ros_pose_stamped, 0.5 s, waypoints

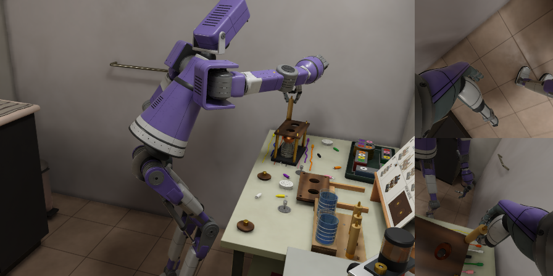R 575 33 1012, 0 0 -100, -55 83 0, 21, tips 15 28 124, 24 65 125, 6 62 125, -10 40 66. L 17 366 485, -53 -61 -59, -30 -52 80, 96, tips 15 12 123, 21 -106 124, 4 -106 125, -13 -107 122. Base. Camera -553 -1482 1512, 38 85 -37, 92 -39 5
right_pose: {position: {x: 0.5753, y: 0.0328, z: 1.0118}, orientation: {x: 0.288, y: -0.958, z: -0.001, w: 0.000}}
right_gripper: {position: 0.0206}
right_thumb: {thumb_x: 0.0150, thumb_y: 0.0282, thumb_z: 0.1244}
right_index: {index_x: 0.0238, index_y: 0.0650, index_z: 0.1251}
right_middle: {middle_x: 0.0060, middle_y: 0.0624, middle_z: 0.1249}
right_ring: {ring_x: -0.0099, ring_y: 0.0401, ring_z: 0.0657}
left_pose: {position: {x: 0.0171, y: 0.3655, z: 0.4850}, orientation: {x: 0.852, y: -0.266, z: -0.183, w: 0.412}}
left_gripper: {position: 0.0960}
left_thumb: {thumb_x: 0.0150, thumb_y: 0.0120, thumb_z: 0.1231}
left_index: {index_x: 0.0211, index_y: -0.1057, index_z: 0.1242}
left_middle: {middle_x: 0.0040, middle_y: -0.1062, middle_z: 0.1253}
left_ring: {ring_x: -0.0125, ring_y: -0.1069, ring_z: 0.1215}
base: {forward: 0.0000, left: 0.0000, turn_left: 0.000}

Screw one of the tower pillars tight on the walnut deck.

right_pose: {position: {x: 0.5752, y: 0.0329, z: 1.0116}, orientation: {x: 0.288, y: -0.958, z: -0.001, w: 0.000}}
right_gripper: {position: 0.0027}
right_thumb: {thumb_x: 0.0159, thumb_y: 0.0366, thumb_z: 0.1224}
right_index: {index_x: 0.0228, index_y: 0.0621, index_z: 0.1241}
right_middle: {middle_x: 0.0060, middle_y: 0.0554, middle_z: 0.1234}
right_ring: {ring_x: -0.0099, ring_y: 0.0401, ring_z: 0.0637}
